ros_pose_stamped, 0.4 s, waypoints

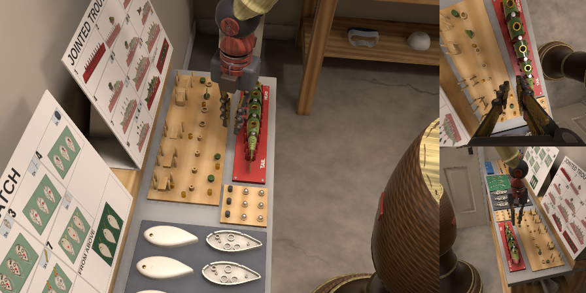R 558 -79 100, -1 -2 -100, -100 7 1, 17. Base. Camera 396 633 852, 17 -63 -76, -96 -28 2
pose: {position: {x: 0.5577, y: -0.0793, z: 0.1001}, orientation: {x: 0.682, y: -0.732, z: 0.003, w: 0.009}}
gripper: {position: 0.0170}
base: {forward: 0.0000, left: 0.0000, turn_left: 0.000}

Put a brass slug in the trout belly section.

pose: {position: {x: 0.5710, y: -0.0002, z: 0.0562}, orientation: {x: 0.682, y: -0.732, z: 0.000, w: 0.000}}
